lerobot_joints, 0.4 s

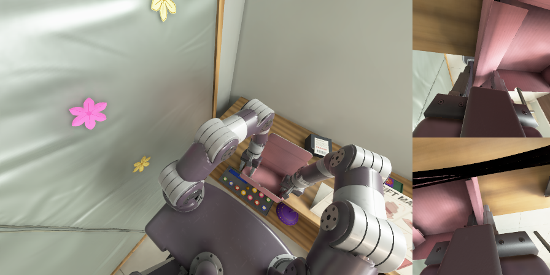R joints -8 54 28 89 0 10 8, 427 -139 788, -1 0 -100, 1 -100 0, 13. L joints -12 52 33 76 17 39 -3, 385 75 812, -34 -12 -93, 2 -99 12, 49. Torso joints 766. Base. Head 39 56. Camera -3 44 1629, 43 35 -83, 63 -78 0
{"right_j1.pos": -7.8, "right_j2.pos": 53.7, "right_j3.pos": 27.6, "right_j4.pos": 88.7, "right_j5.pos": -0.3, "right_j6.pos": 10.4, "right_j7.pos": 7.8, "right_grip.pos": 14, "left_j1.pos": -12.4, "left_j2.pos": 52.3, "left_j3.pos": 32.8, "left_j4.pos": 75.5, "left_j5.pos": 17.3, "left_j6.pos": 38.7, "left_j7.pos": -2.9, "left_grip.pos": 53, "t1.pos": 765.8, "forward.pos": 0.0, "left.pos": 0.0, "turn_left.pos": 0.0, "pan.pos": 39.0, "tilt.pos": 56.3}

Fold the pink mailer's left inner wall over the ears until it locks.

{"right_j1.pos": -7.8, "right_j2.pos": 54.1, "right_j3.pos": 27.7, "right_j4.pos": 88.5, "right_j5.pos": -0.7, "right_j6.pos": 10.2, "right_j7.pos": 8.1, "right_grip.pos": 0, "left_j1.pos": -14.8, "left_j2.pos": 63.6, "left_j3.pos": 26.8, "left_j4.pos": 66.4, "left_j5.pos": 7.1, "left_j6.pos": 49.7, "left_j7.pos": 9.3, "left_grip.pos": 38, "t1.pos": 765.5, "forward.pos": 0.2, "left.pos": 0.1, "turn_left.pos": 0.0, "pan.pos": 39.0, "tilt.pos": 56.3}
